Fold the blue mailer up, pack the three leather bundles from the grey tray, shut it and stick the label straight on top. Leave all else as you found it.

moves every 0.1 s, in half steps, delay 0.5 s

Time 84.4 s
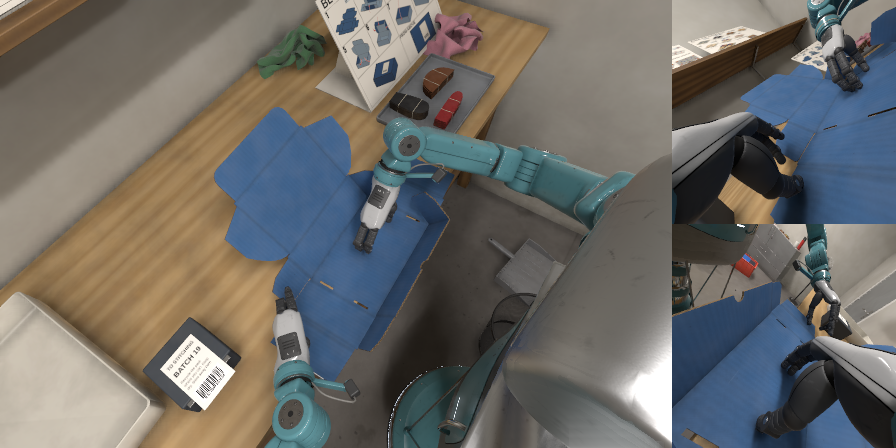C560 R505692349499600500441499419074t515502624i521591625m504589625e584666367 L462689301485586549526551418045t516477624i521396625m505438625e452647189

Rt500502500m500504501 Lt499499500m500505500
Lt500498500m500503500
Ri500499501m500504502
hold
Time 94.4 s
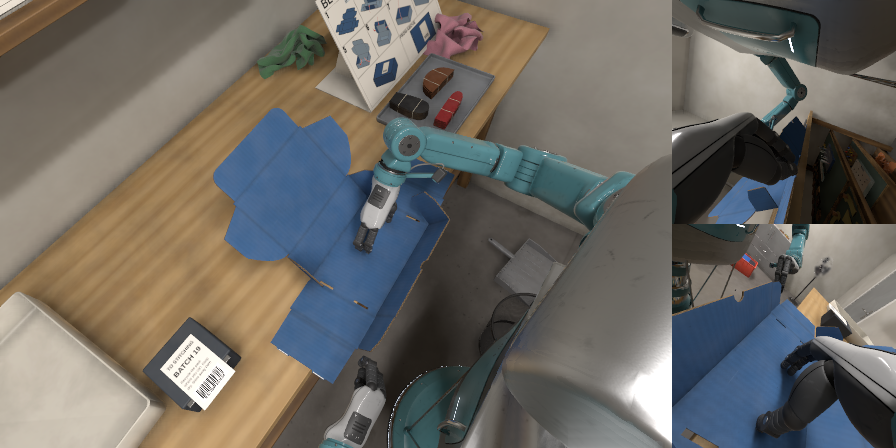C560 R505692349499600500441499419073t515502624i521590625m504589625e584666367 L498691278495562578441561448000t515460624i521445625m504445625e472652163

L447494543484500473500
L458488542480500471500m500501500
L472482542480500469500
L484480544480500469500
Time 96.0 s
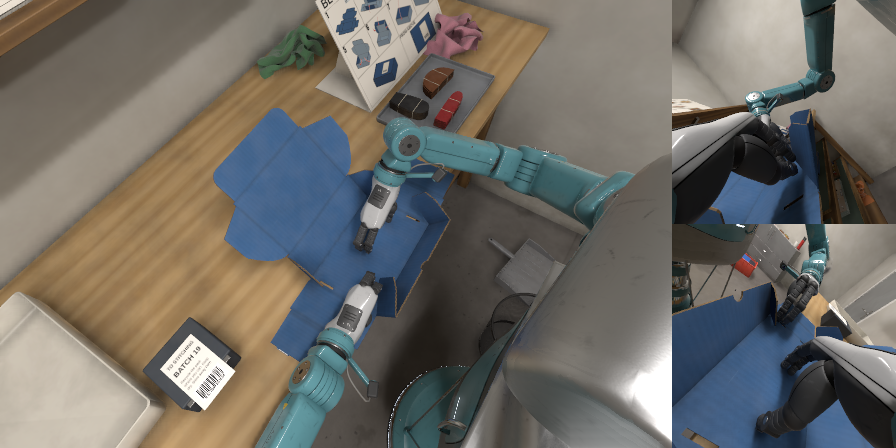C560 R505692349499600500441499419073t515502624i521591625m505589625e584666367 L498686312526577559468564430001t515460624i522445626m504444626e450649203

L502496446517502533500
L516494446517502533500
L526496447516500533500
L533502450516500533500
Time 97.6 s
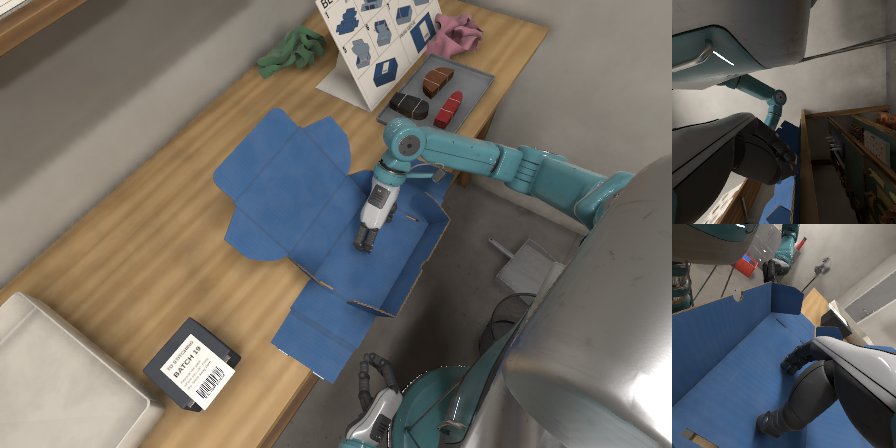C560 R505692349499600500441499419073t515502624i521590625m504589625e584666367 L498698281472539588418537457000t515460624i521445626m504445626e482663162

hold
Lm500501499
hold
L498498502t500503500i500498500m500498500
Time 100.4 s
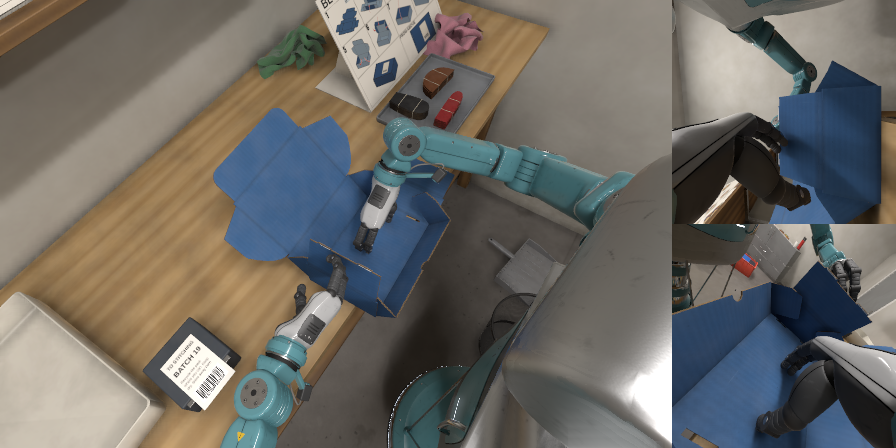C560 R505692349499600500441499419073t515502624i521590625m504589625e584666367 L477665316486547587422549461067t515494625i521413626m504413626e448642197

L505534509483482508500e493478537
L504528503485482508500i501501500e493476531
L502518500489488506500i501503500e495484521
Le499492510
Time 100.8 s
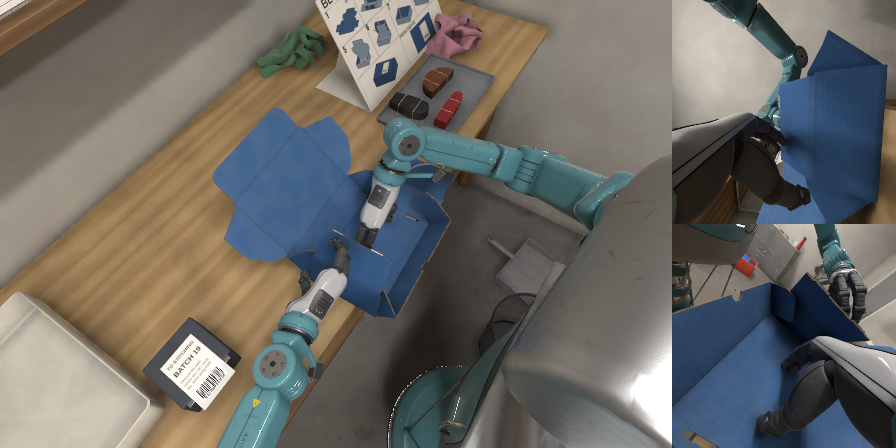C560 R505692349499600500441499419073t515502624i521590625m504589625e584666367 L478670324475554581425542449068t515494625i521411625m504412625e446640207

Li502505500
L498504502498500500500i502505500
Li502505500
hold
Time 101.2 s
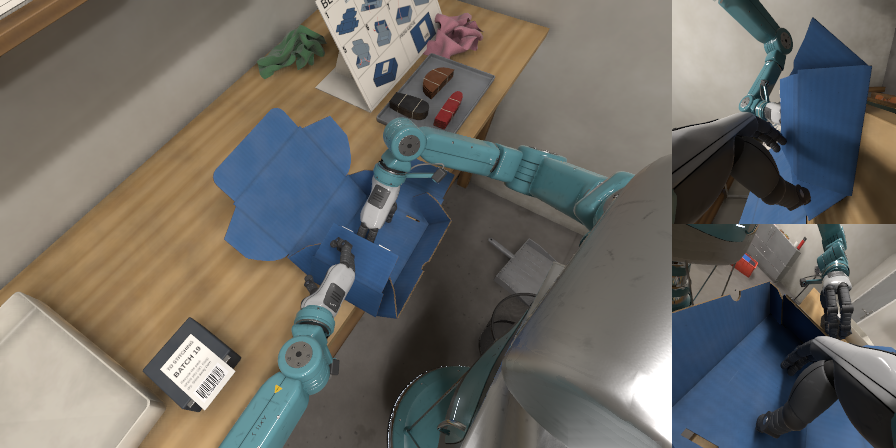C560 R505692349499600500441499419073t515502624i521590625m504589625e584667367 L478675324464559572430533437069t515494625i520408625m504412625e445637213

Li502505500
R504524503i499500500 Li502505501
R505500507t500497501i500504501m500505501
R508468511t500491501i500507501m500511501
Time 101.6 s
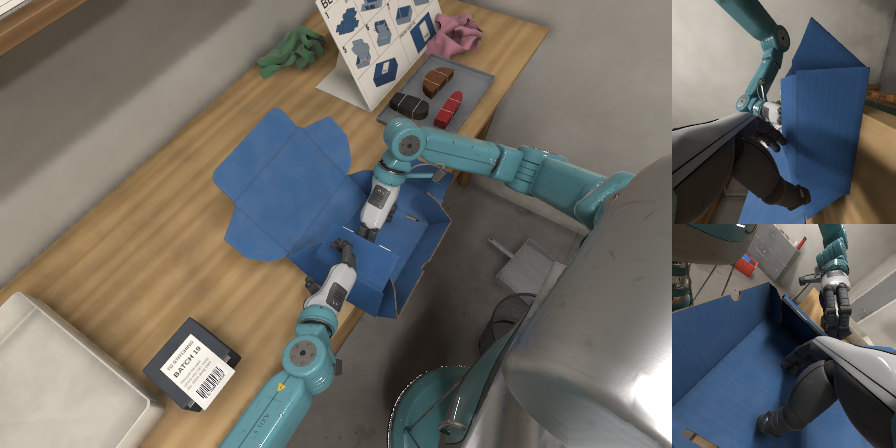C560 R505692349499600500441499419073t515502624i521591625m504589625e584666367 L478676324463560571430533436068t515494625i521411625m504412625e445636213

R513430520t500486499i500513499m500515500
R516406527t500489498
R515408524498502500500i500507498
R510422518492504499500
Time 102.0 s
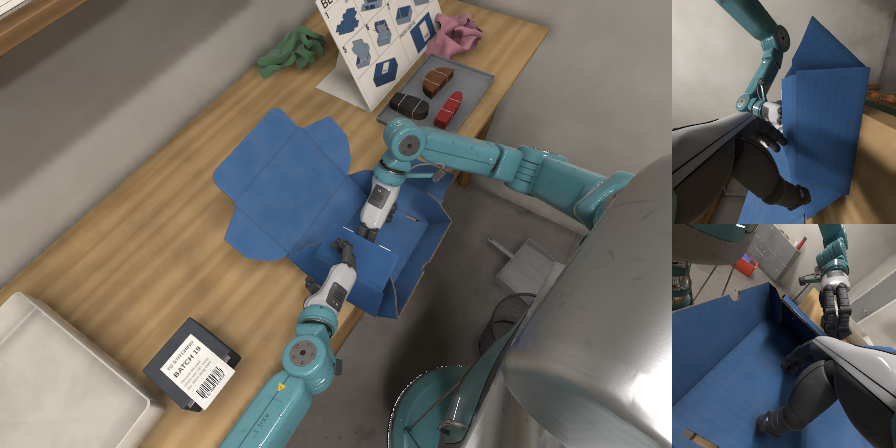C560 R506692350500600500441500419074t515502624i521592626m504591625e584666368 L478676324464560571430533436068t515494625i521411625m504412625e445636213

R508450513484512496500
R508476513475520494500 Li500504500
R508492513471524494500
R508496513471524494500
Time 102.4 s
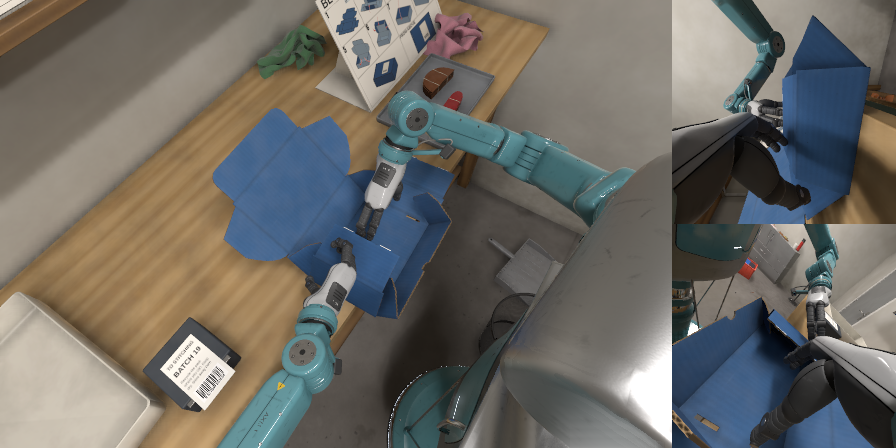C560 R509675354500600500441499420096t515489623i521605625m504606625e583659373 L478676324464560571430533436068t515494625i522412626m504412625e445636213

R508496513471522494500
R508496513469522493500 Li501503500
R508498511471524494500
R506498511471524494500
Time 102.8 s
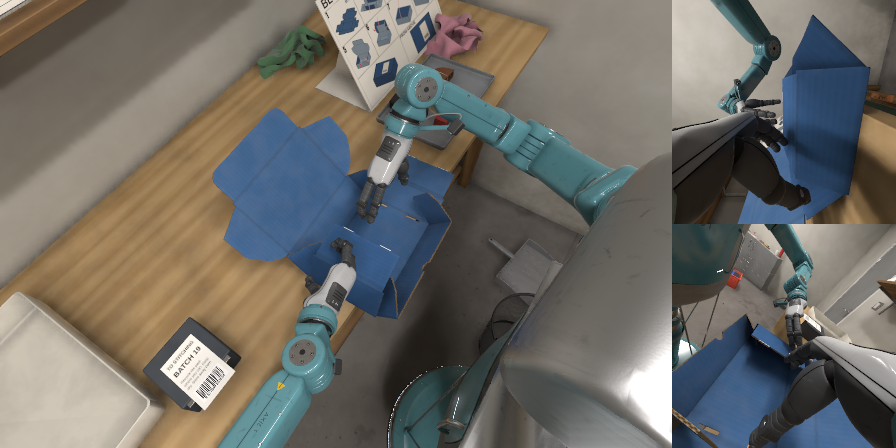C560 R511667357502599484431489428096t515488623i521606624m504606625e585658374 L478676324464560571430533436067t515494625i521413625m504412625e445636213

R506498511471522494500 Li501502500
R506500511471522494500
R509502509471524494500
R509502509471524494500
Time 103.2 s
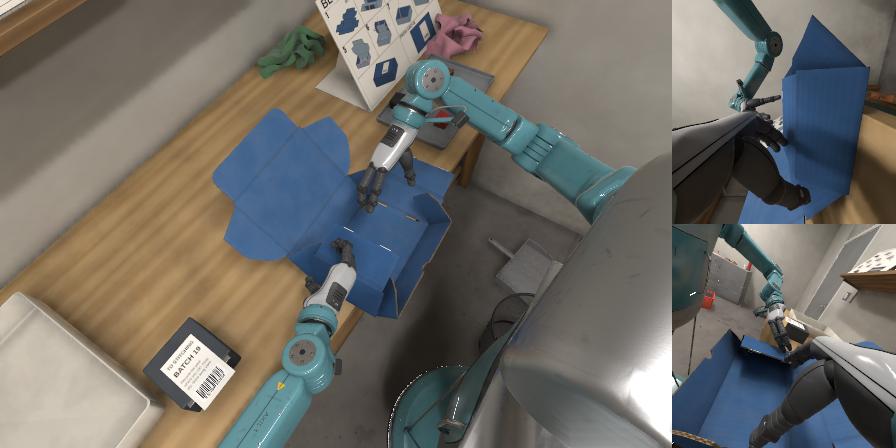C560 R513666358502593462419479445096t515488623i521606624m504606625e589659373 L478676324464560571430533436067t515494625i521413625m504412625e445636213

R509502509471524494500
R507502509471524494500
R507502509471522494500
R507504509471522494500
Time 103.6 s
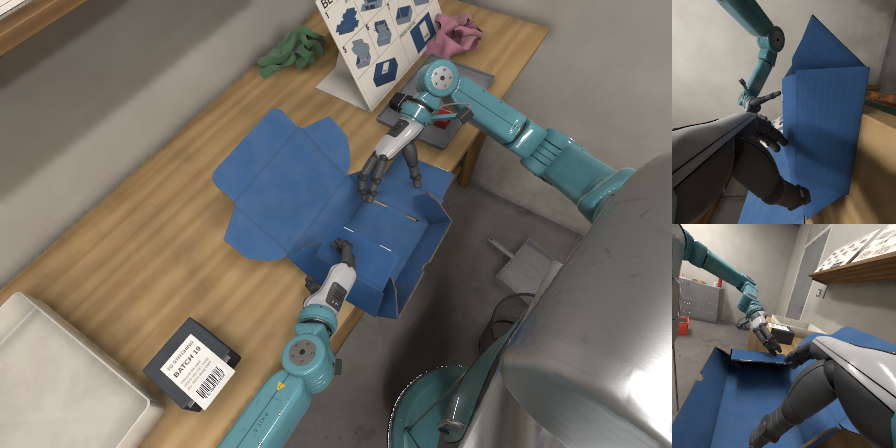C560 R514665360498582443411473464096t515488623i521606624m504606625e594662371 L478676324464560571430533436067t515494625i521412625m504412625e445636213

R507504507471524494500e535510485
R507504507471524494500
R505506507471522494500
R503506508471522494500 Li501502501
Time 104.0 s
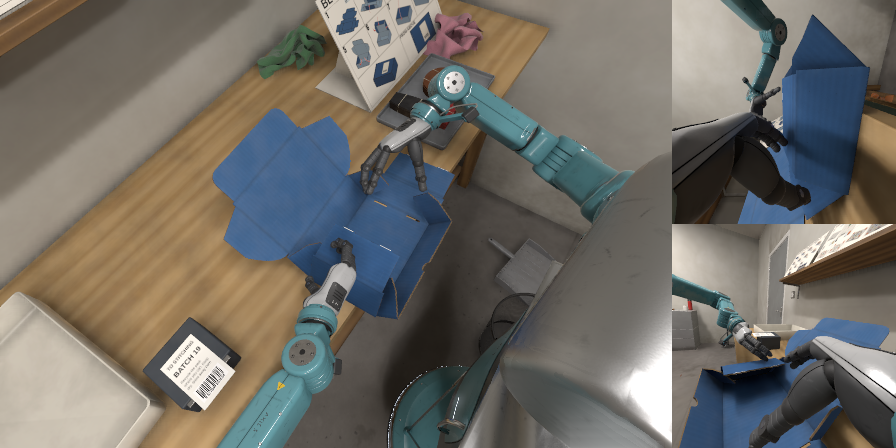C560 R515665361490569428405472486096t515488623i521606624m504606625e600665368 L478676324464560571430533436067t515494625i521412625m504412625e445636213

R503506510471524494500
R503506510471524494500
R501508510471522494500
R498510512471522494500 Li500502500
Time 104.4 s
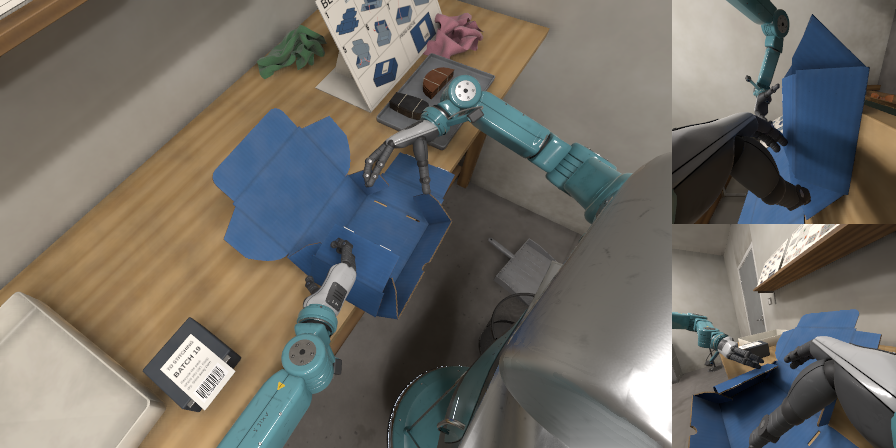C560 R516665362480552417403476509096t515488623i521606624m504606625e607667364 L478676324464560571430533436067t515494625i521412625m504412625e445636213

R498510514471524494500
R498510514471524494500
R496510512471524494500
R496510512473522494500
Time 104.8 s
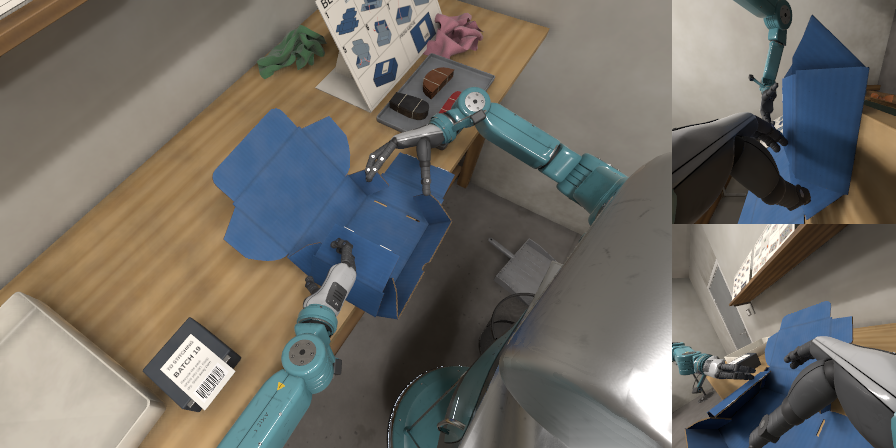C560 R516666364467535412406485529096t515488623i521606624m504606625e612670360 L478676324464560571430533436068t515494625i521412626m504412625e445636213

R497506508482514497500
Li501502499
hold
hold
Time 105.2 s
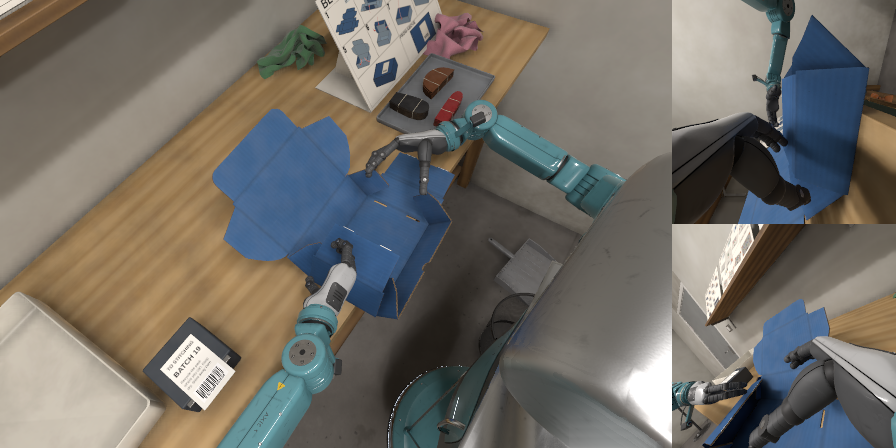C560 R515667367453518414412497547096t515488623i521606624m504606625e616672355 L478676324464560571430533436068t515494625i521412626m504412625e445636213

hold
hold
R500500500 Li501502501
hold
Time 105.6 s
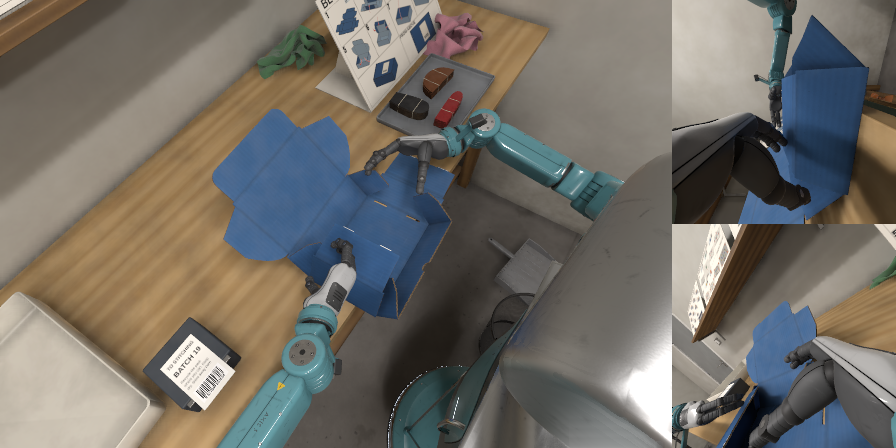C560 R515667368448512415415503553096t515488623i521606624m504606625e617673353 L478676324464560571430533436068t515494625i521412625m504412625e445636213

hold
R500500500
Rt500499500i500501500
Rt500494497i500508496m500505498
R500500500t500486492i500512493m500513493
Rt502481487i500519487m500516489 Li502503500
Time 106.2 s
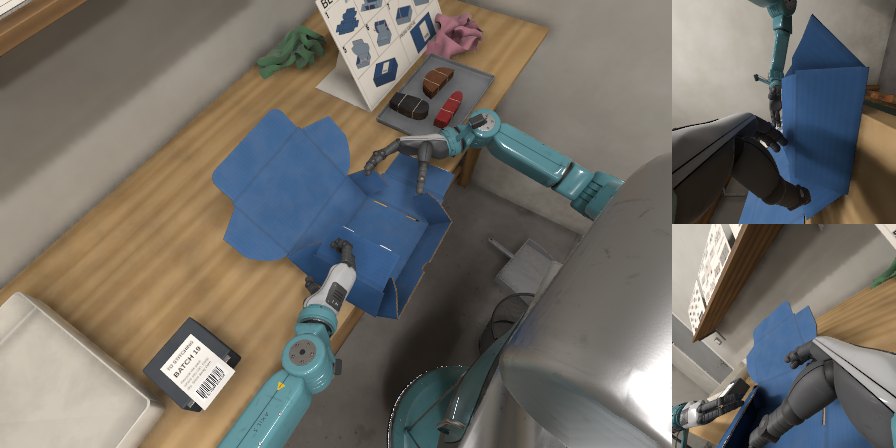C560 R515667368448512415415502553096t515487623i521606624m504606625e617673353 L478676324464560571430533436068t515494625i521412625m504412625e445636213

Rt504482486i500519485m500515488
Rt500489490i500513489m500511491
Rt498495495i500507493m500509493
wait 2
R496516499498500498500 Li500503500
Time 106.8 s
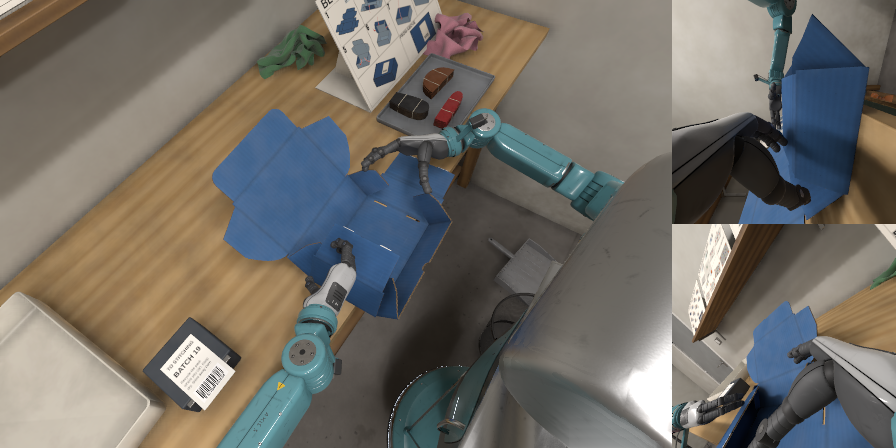C560 R515667368448512415415502553096t517469611i521623614m504622615e617673353 L478676324463560571430533436068t515494625i521412625m504412625e445636213

R494530499497500495500
R501526494498500498500
R514512488500498500500 L498502500
R521504483502496502500
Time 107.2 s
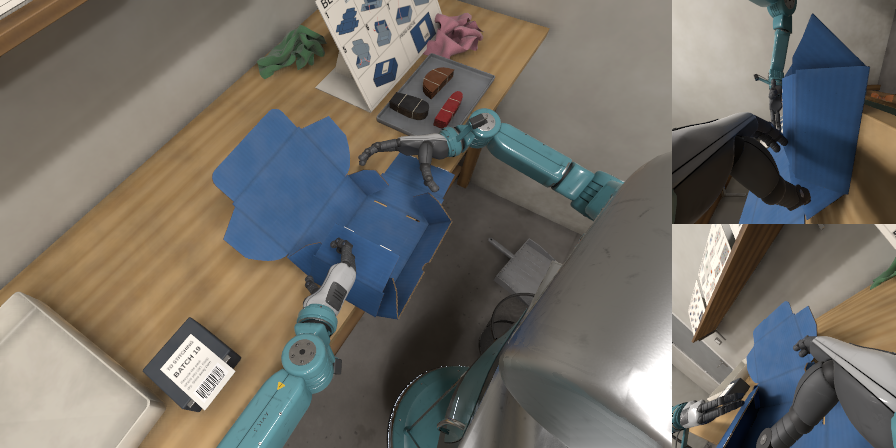C560 R515667368448512415415502553096t515464606i521630607m504630608e617673353 L478676324463560571430533436068t515494625i522412625m504412625e445636213

R521504483503494505500 Li501502501
R521506483503494507500m498498501
R521508483503494505500
R519510482501496504500m498497502
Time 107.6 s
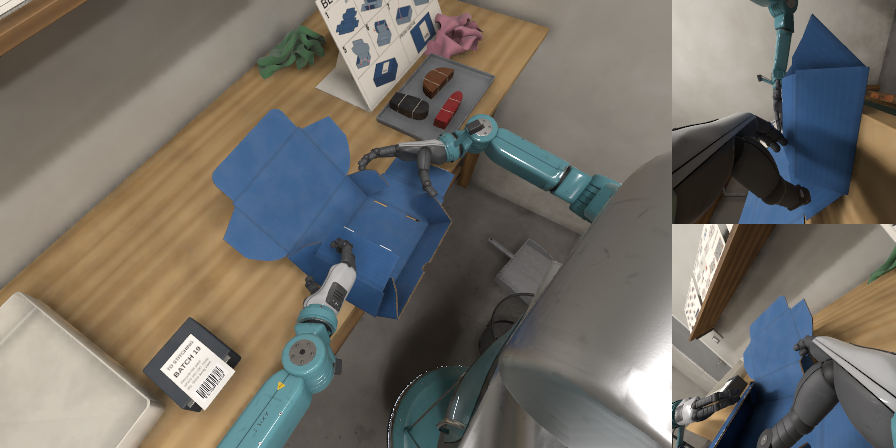C560 R515671367449512415415504552096t515464606i521630607m505632607e618674351 L478676324464560571430533436067t515494625i521412625m504412625e445636213

R519512482501494504500
R518512484m497497502
R516514486500494500500 Li500501500
R516514484m496496502
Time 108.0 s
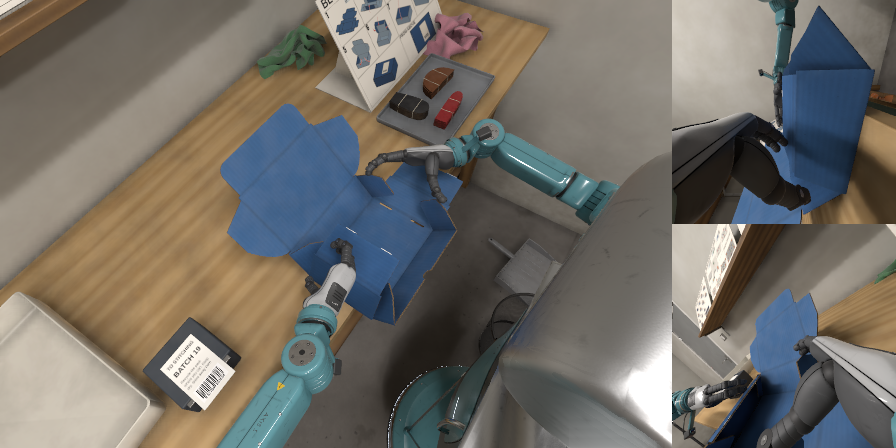C560 R520672363451512414413499549096t515464606i521630607m505632607e620676348 L478676324464560571430533436067t515494625i521412626m504412625e445636213

R516516484498494498500m495495502 Li500501499
R516518484497494495500
R514522486497494495500m493493504
R509520493503496505500m496497502 Li501501500
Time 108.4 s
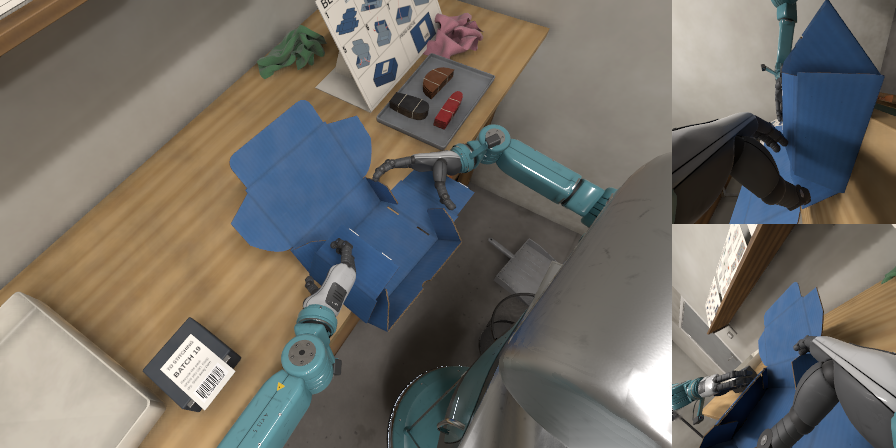C560 R524674360454512412411495546096t515464606i521630607m507632607e622677345 L478676324464560571430533436067t515494625i521413626m504412625e445636213

R503522496508498513500m497499501
R500516500506498511500 Li501500500
hold
R500504500498500498500 Li501500501
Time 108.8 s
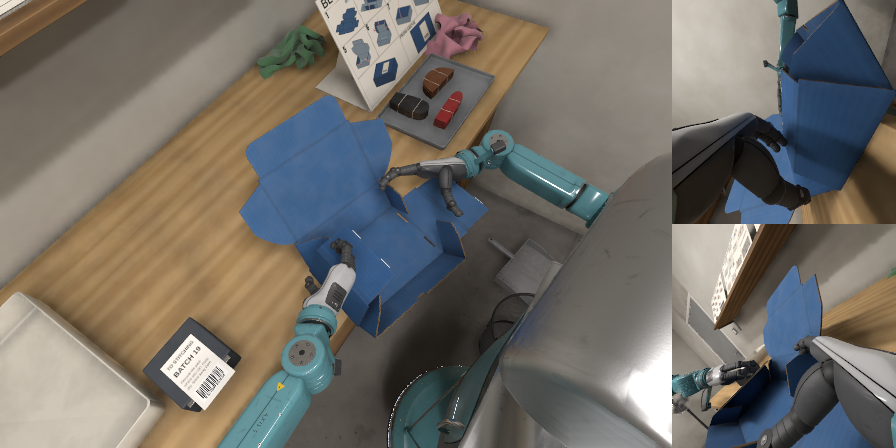C560 R527677357457512411410495543096t515464606i521630607m505629608e624677342 L478676324464560571430533436067t515494625i521412625m504412625e445636213

Rm496498501
hold
R500500498
R500484498e509490509
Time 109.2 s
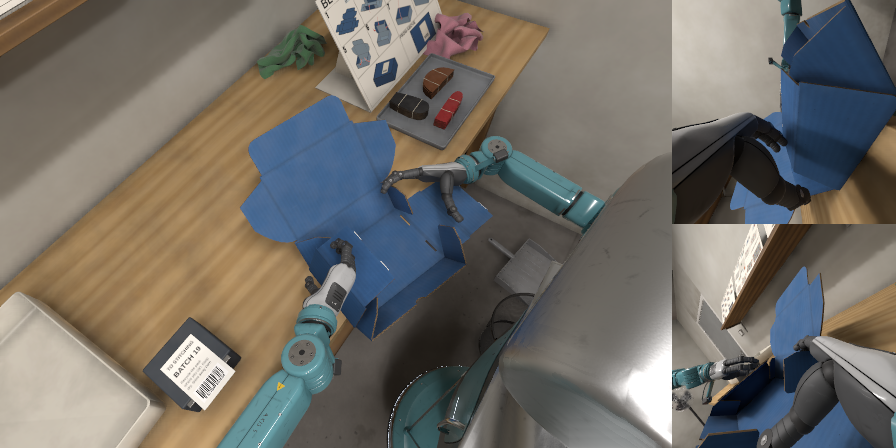C560 R528679356457513411410485541096t515464606i521630607m505631608e621679340 L478676324463560571430533436067t515494625i521412625m504412625e445636213

R502466498e514484512
R510452497498502498500m500499501
R520452489498508498500m502501500
R526468473496520497500m503501499
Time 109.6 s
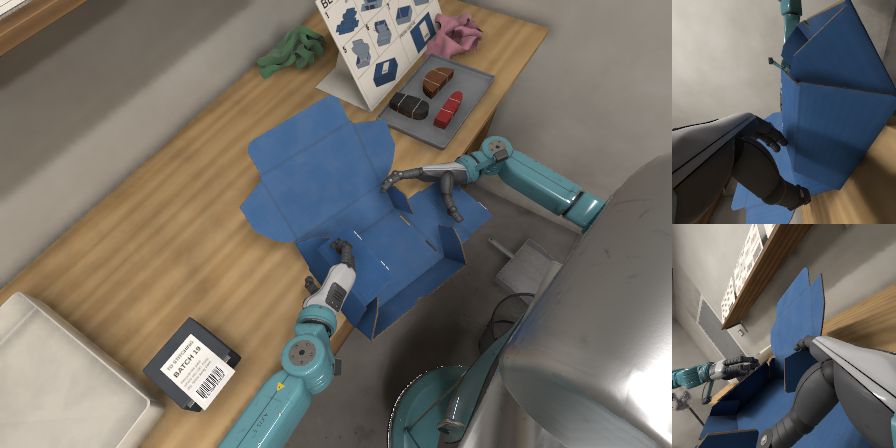C560 R528679356456513411410486542096t515464606i521630607m504631608e622679340 L478676324464560571430533436068t515494625i521412626m504412625e445636213

R526486457494530497500m502501499 Li501501499
R528494443494536497500
R529496438495536495500
R529498441495536495500
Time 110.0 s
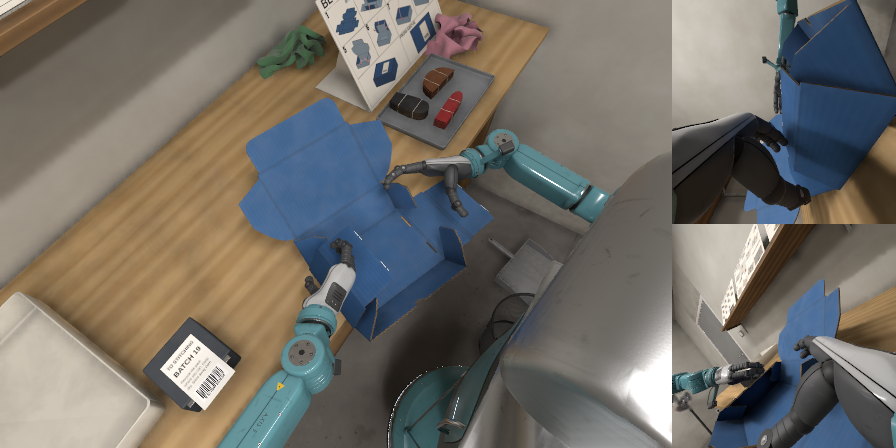C560 R530671355455513412411488544096t515464606i521630607m502629609e627676340 L478676324464560571430533437068t515494625i521412626m504412625e445636213

R523502453495534495500
R514520470494526497500
R509536483496514497500 Li501501501
R503530494
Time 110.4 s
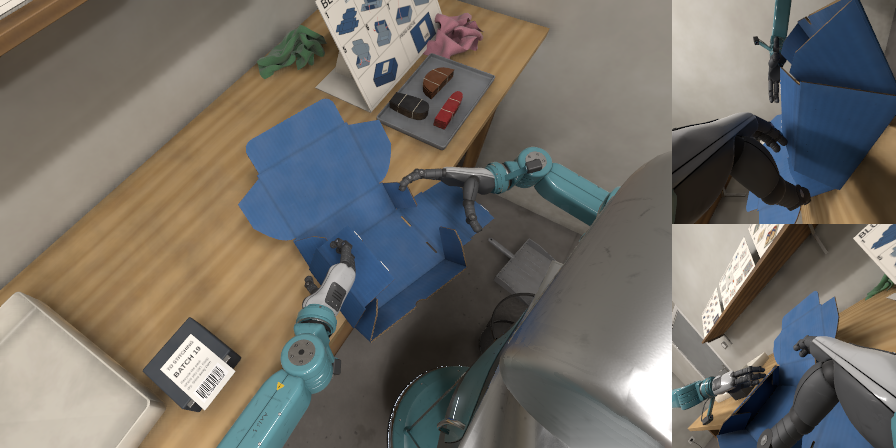C560 R535668345435512425424492565096t515464606i521630607m504630608e640673320 L478676324464560571430533436068t515494625i521412625m504412625e445636213

hold
R500502500500500500500
R500500500
R500500500502500500500 Li501502500
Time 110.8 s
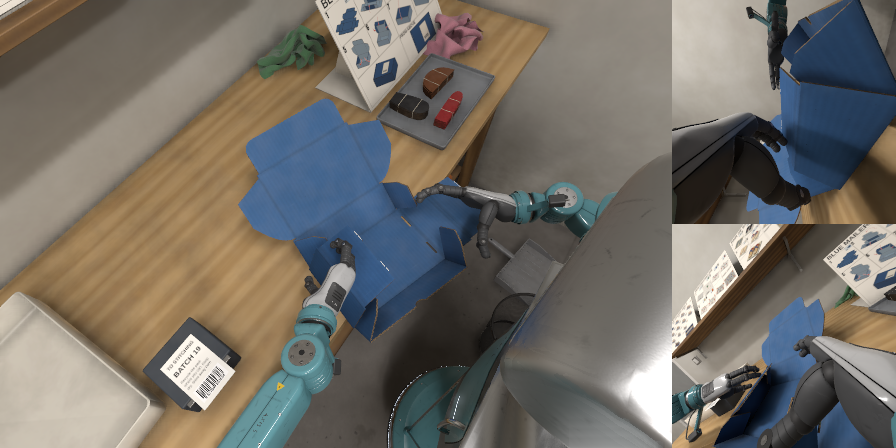C560 R538672338422512439438496578096t515464606i521630607m504630608e644669301 L478676324463560571430533436068t515494625i521411625m504412625e445636213

R501500494511502510500e489508478
R502502488522504517500e479512461
R500504486527506522500e476514458
R497508490529506522500e474514468
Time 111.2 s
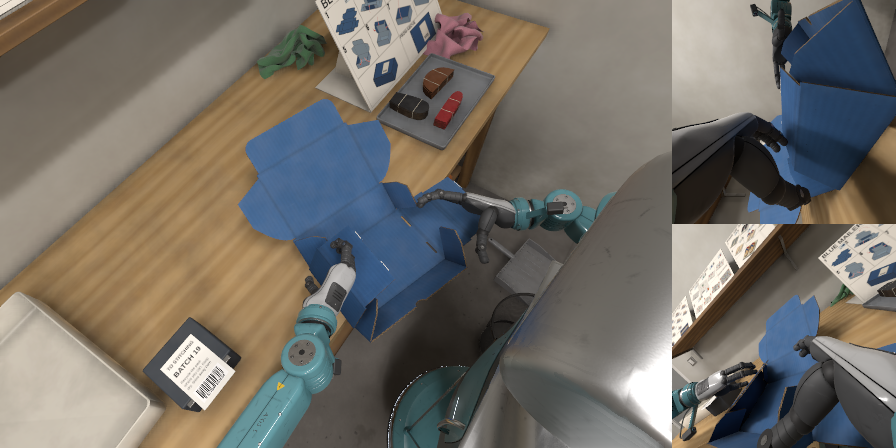C560 R538674338422512439438497579096t515464606i521630607m504630608e644670300 L478676324464560571430533436068t515494625i521412626m504412625e445636213

R493514491527504522500e471518478 Li500501500
R487518492527502522500e466524485
R481520503525502520500e458534498
R477518517522500517500e454538514
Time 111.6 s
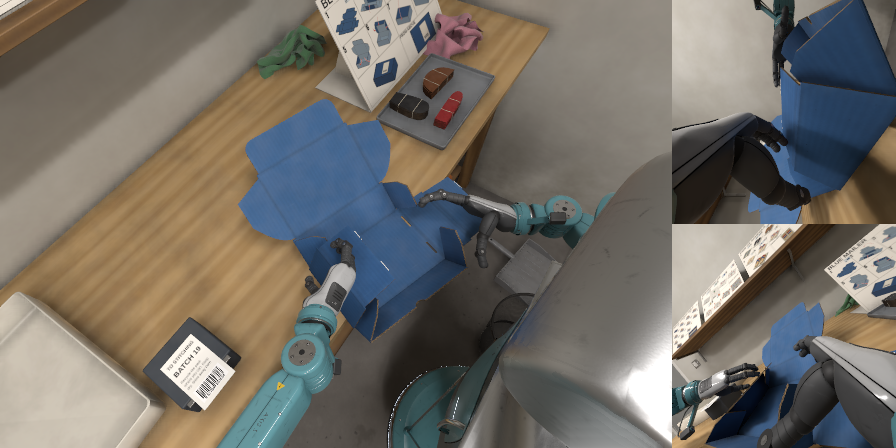C560 R538674336419511443442480579096t515464606i521630607m504630608e640672293 L478676324464560571430533436068t515494625i521412625m504412625e445636213

R477510531514492512500e469536548
R482504542505482505500e483528578
R483502548500478500500
R483500548500476498500
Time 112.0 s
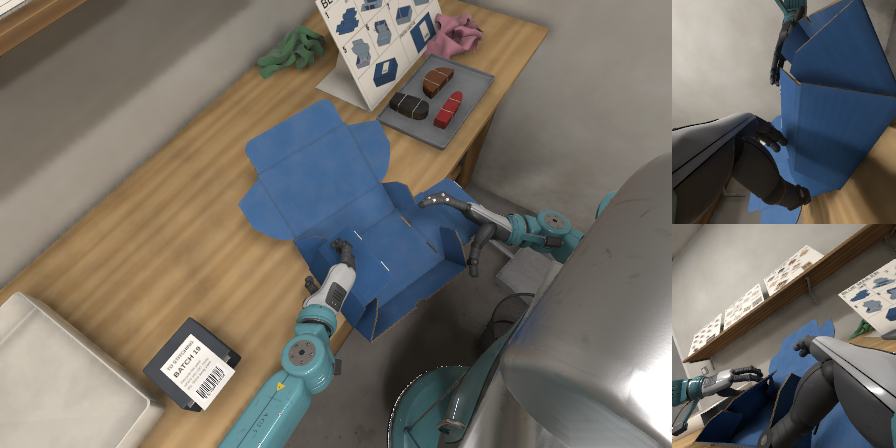C560 R536677335416509447449456574096t515464606i521630607m504630608e633677290 L478676324464560571430533436068t515494625i521412625m504412625e445636213

R483500546500474498500 Li502501500
R481500546500474500500
R479500547500474500500
R480500544500474500500
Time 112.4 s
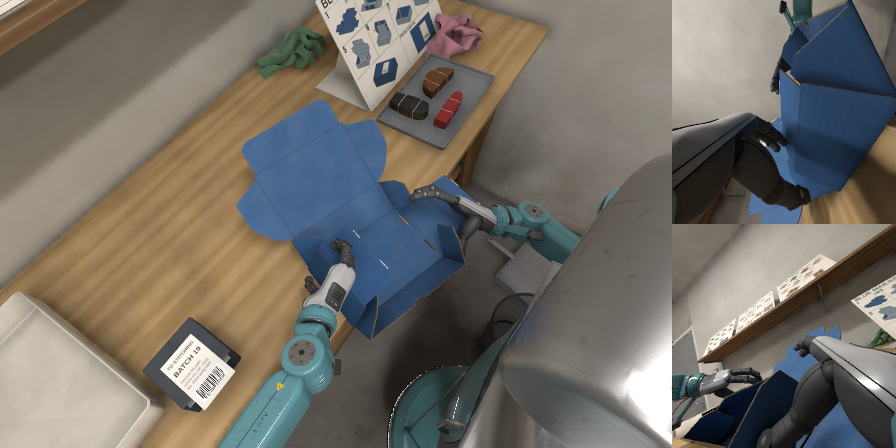C560 R532679343421507439444449565096t515464606i521630607m504630608e627683303 L478676324463560571430533436067t515494625i521412625m504412625e445636213

R486500526
R495500509500494500500
hold
Li500500501
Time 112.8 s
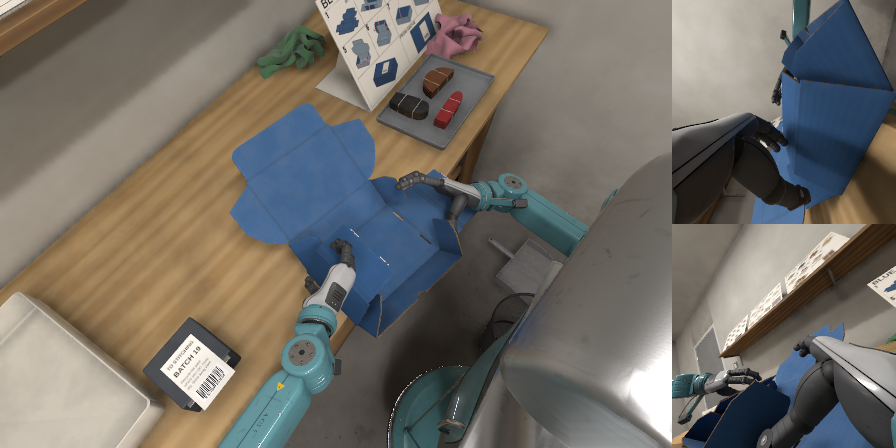C560 R528678352434508425433449553096t515464606i521630607m504630608e622685323 L478676324463560571430533436067t515494625i522413625m504412625e445636213

hold
R502494502t500503503i500497503m500498503
R512460514t500508507i500491507m500492507
R523426525t500512510i500487510m500488510 Li500500499
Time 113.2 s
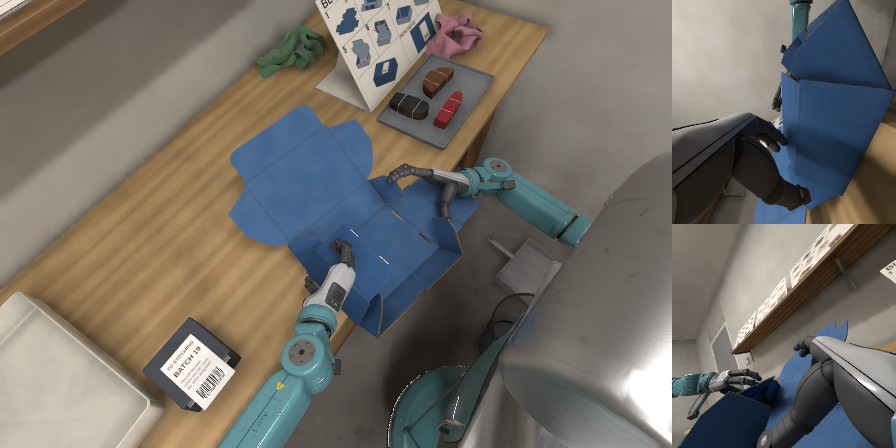C560 R527679355441508420429449548096t515464606i521630607m504630608e618685330 L478676324463560571430533436067t515494625i522413625m504412625e445636213

R516422527507498497500t500511508i500487509m500487509e524472542
R503440523513494496500t500508505i500488508m500488508e512472554 Li500499499
R493464521521488495500t500505503i500489507m500488507
R491482519527484492500t500503502i500490506m500488505
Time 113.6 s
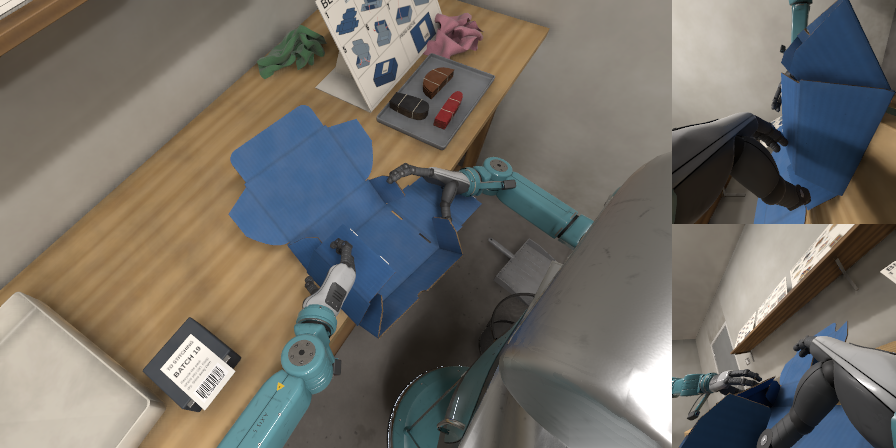C560 R528675356440508420429449548096t515466609i521627610m504628611e619684331 L478676324464560571430533436067t515494625i521412626m504412625e445636213

R490490517532482490500t500503502i500488504m500488503
R490492515534482491500t500505503i500488503m500489502
R492494515534484491500t500508504i500491501m500489500 Li501500501
R492496513534484491500t500510504i500490500m500488500
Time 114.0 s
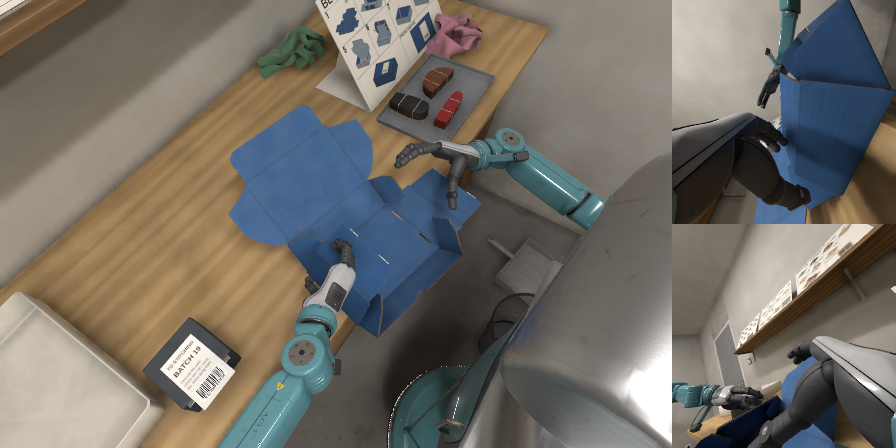C560 R530663361445517419425447540096t515478617i521612621m504612622e622679341 L478676324464560571430533436068t515494625i521412625m504412625e445636213

R490496511532482490500t500512503i500489500m500488500
R486494510532482490500t500511502i500489500m500488500
R486496510532484490500t500509501i500488500m500488500
R487496508532484490500t500511500i500489500m500488500
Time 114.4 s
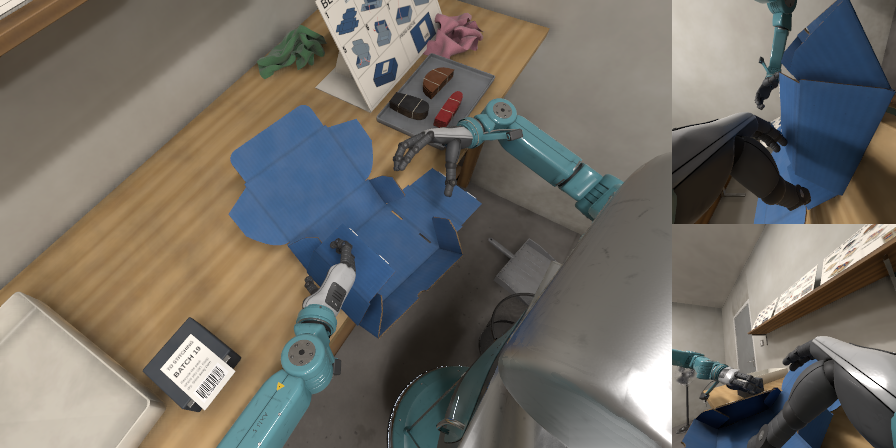C560 R528662365457540419418446517096t515484621i521597626m504597625e618672354 L478676324463560571430533436068t515494625i521412625m504412625e445636213

R485498508534484491500t500512500i500488500m500489500
R481500507534482491500t500511500i500495500m500495500
R479502505532482490500t500511500i500495500m500497500 Li501500499
R479504503532484490500t500511500
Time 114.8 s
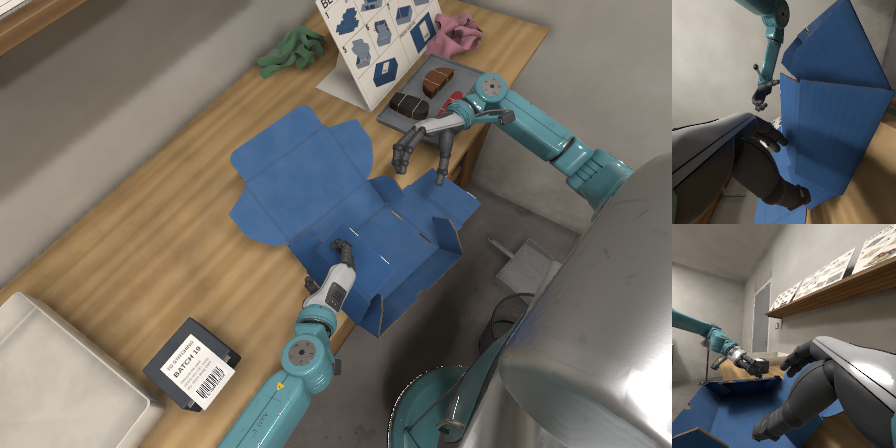C560 R526662367471561426414450493071t515497624i521584626m504582625e613665364 L478676324464560571430533436068t515494625i521412626m504412625e445636213

R479506503534484491500t500511500
R480506501534482491500t500503500i500496500m500498500
R482508499532482490500t501511498i500491498m500495499
R484510498531484492500t500503500i500501500m501500500
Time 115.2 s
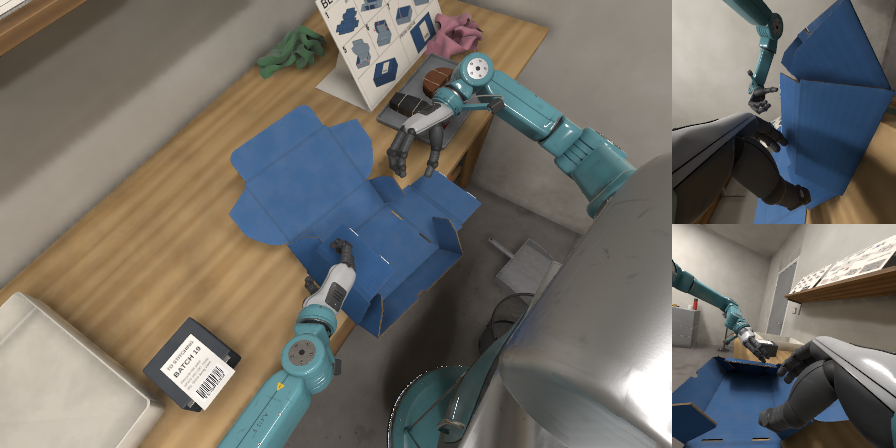C560 R523662369484578440413460471048t515511625i521574626m504573625e606659371 L478676324463560571430533436068t515494625i521412626m504412625e445636213

R486512498533484493500m500501500 Li501501501
R488514496531484492500
R492524497523486493500
R496536497515492496500
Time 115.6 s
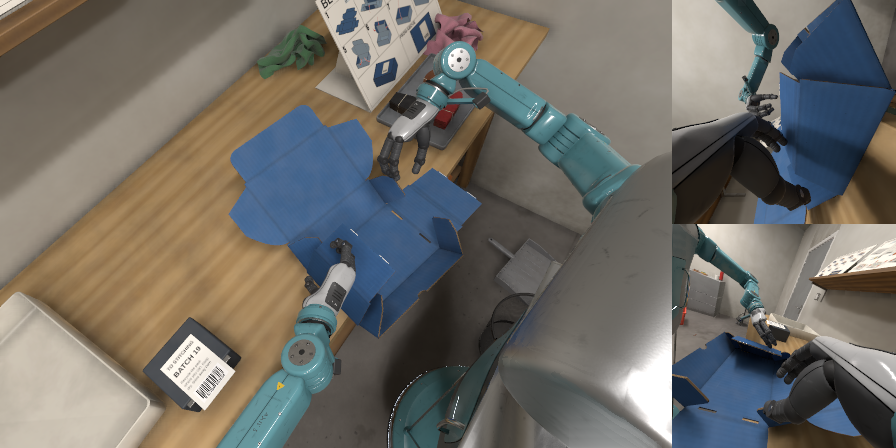C560 R519664370497591459416476452034t515520624i521568625m504570625e598655375 L478676324463560571430533436068t515494625i521411625m504412625e445636213

R500556500
R500568500
R500550500
hold
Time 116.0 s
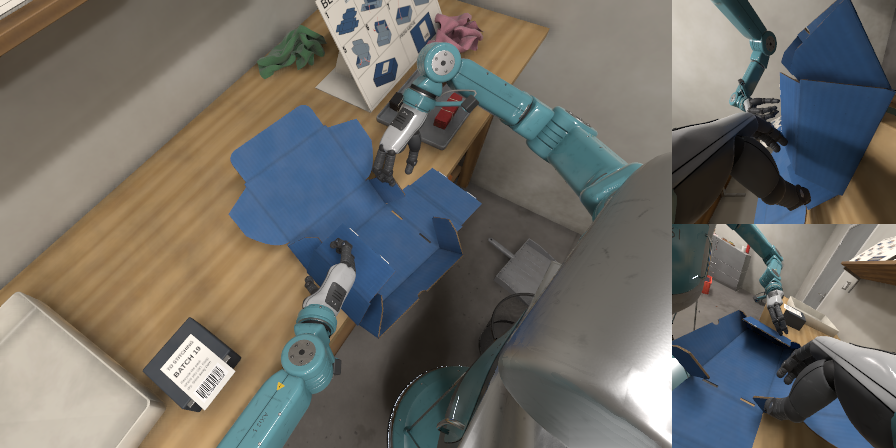C560 R517668370505598480421492440034t515522625i521571626m504571625e593653377 L478676324463560571430533436068t515494625i521412626m504412625e445636213

hold
Li500501500
Rt500503500i500497500m500498500
R500500500500500498500t500506500i500494500m500495500
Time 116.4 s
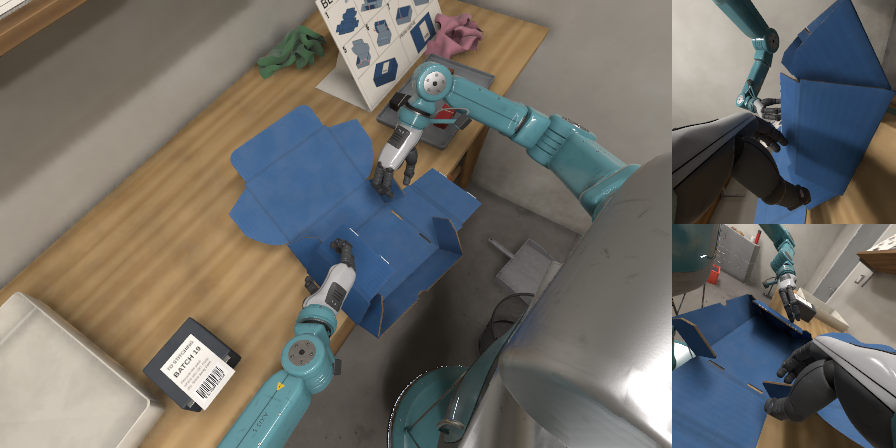C560 R517680370506598482422494438034t515522625i521572626m504571625e595656375 L478676324464560571430533436068t515494625i521412626m504412625e445636213

hold
Rt500505500i500494500m500495500
Rt500505500i500494500m500495500
Ri500494500m500495500
Rt500504500i500494500m500495500
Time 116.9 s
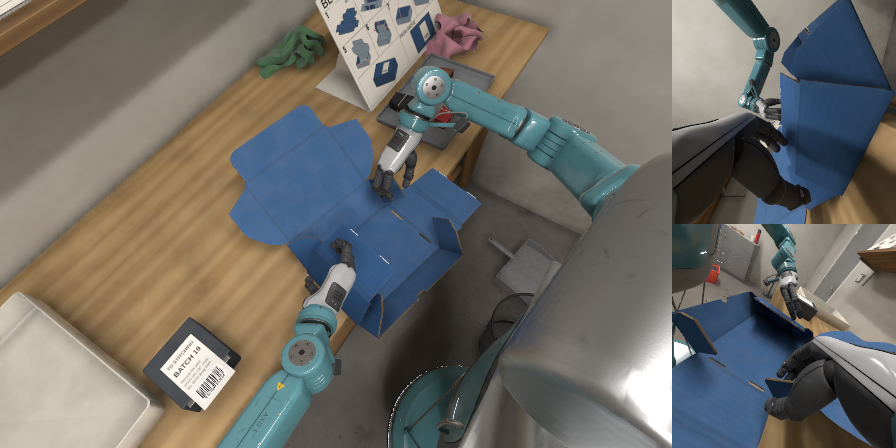C560 R517680370506598483421494438030t515525625i521569626m504569625e595656375 L478676324464560571430533436068t515494625i521412626m504412625e445636213

Rt500505500i500494500m500495500
Rt500505500i500494500m500495500 Li501501499
Rt500505500i500494500m500495500
Rt500505500i500494500m500495500
